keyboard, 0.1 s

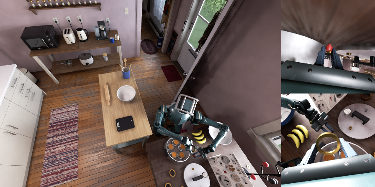R 601 1335 198, 58 79 -22, -35 0 -94, 67. L 697 1520 147, -74 60 -30, 37 0 -93, 18. Base. Camera 1565, 4 83 55, 100 -4 0

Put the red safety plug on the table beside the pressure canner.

R> x10 L> f3 x9
